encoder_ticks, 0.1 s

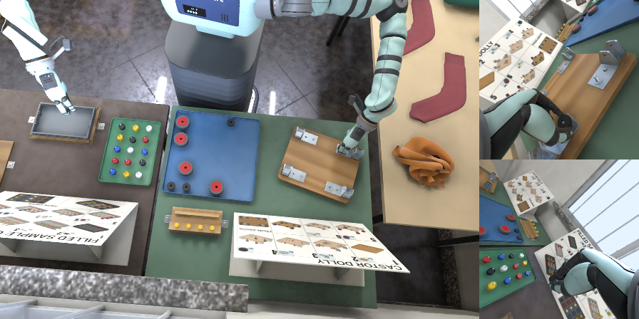R joints 47 103 -43 123 104 -35 13, 469 -299 219, 14 10 -98, 81 57 18, 0, tips 12 34 104, 18 42 105, 4 41 105. L joints -38 71 24 107 107 -45 -21, 307 518 39, -2 0 -100, -95 32 2, 12, tips 13 -23 104, 13 -58 105, 6 -37 61. Torso joints 210. Base. Camera 794 206 1065, -33 -2 -94, -22 97 6
2588,3222,1561,3451,3236,1645,2197,0,12,34,104,18,42,105,4,41,105,1611,2857,2319,3266,3262,1533,1809,12,13,-23,104,13,-58,105,6,-37,61,210,0,0,2048

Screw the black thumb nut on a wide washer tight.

2589,3220,1561,3450,3235,1643,2198,0,13,38,103,17,39,105,4,40,105,1707,2851,2295,3168,3486,1327,1517,0,13,-27,103,14,-52,104,5,-37,60,210,0,0,2048
